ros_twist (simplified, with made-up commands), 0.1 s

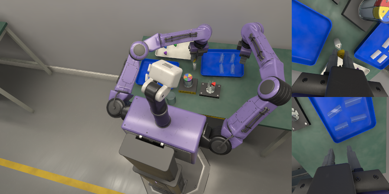R 559 -247 151, 0 0 -100, 100 -3 0, 34. L 527 7 101, -10 18 -98, -51 83 21, 18. Base. Camera -252 -227 1257, 35 31 -88, 37 -91 -17

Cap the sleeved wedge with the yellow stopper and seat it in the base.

right_twist: {linear: {x: 0.000, y: 0.000, z: 0.000}, angular: {x: 0.00, y: 0.00, z: 0.00}}
right_gripper: {position: 0.034}
left_twist: {linear: {x: -0.001, y: -0.002, z: -0.013}, angular: {x: 0.00, y: 0.00, z: 0.00}}
left_gripper: {position: 0.010}
cmd_vel: {linear: {x: 0.000, y: 0.000}, angular: {z: 0.00}}
